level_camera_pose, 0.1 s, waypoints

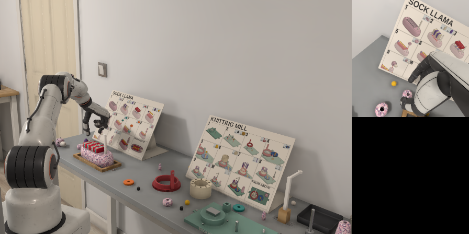R -403 635 1818, -15 98 12, 73 2 68, 27, tips 21 32 176, 22 101 178, 9 61 105, -14 57 94, -30 55 85. Base. Camera 1552, 1 29 96, 100 -3 0
R399659705485598512573502568027t500500500i500500500m500500500r500500500l500500500 B500500500

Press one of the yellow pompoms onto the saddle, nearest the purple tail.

R399666715480596519572501569027i500499500r500500499
